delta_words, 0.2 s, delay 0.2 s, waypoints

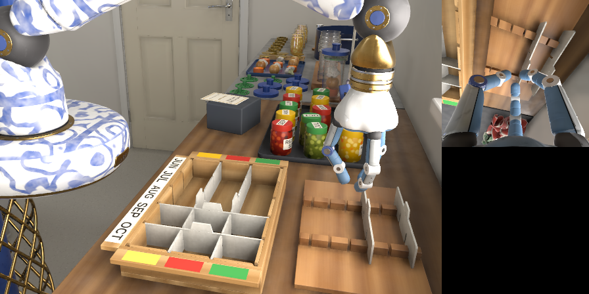R 216 318 624, -1 100 1, 91 1 -42, 18, tips 0 -17 147, 15 9 147, -15 9 146. Base. Camera 427, 0 39 92, 100 0 0

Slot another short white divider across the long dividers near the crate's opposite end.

R right 30 down 13 away 1 ccw 11 tipright 1 open 1t500499500i500500500m500500500 B501500500
